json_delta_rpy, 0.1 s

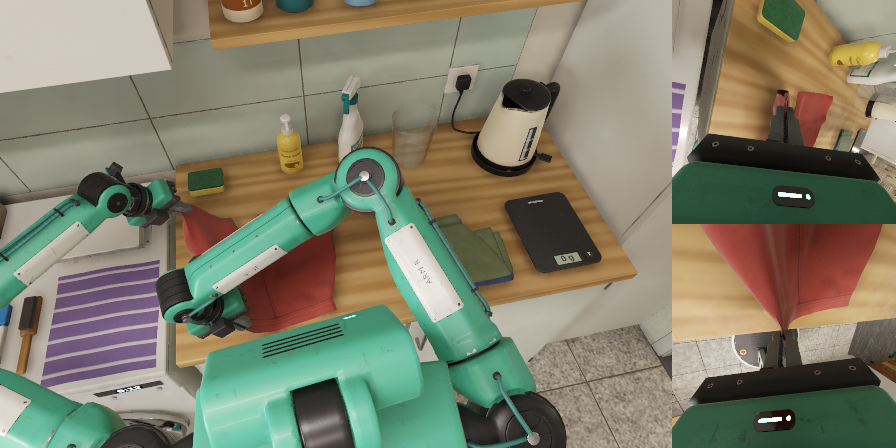R 361 164 972, 11 -33 -94, 29 -89 34, 6. L 628 289 1028, 38 -45 -81, 19 -82 54, 3. Base. Camera -24 -6 1871, 56 -4 -83, -10 -99 -2

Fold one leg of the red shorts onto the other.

{"right": {"position": {"x": -1.6, "y": 5.1, "z": -6.2}, "grip": 0.00}, "left": {"position": {"x": -1.9, "y": 8.6, "z": -10.0}, "rotation": {"roll": -0.9, "pitch": 0.1, "yaw": 0.2}, "grip": 0.00}}
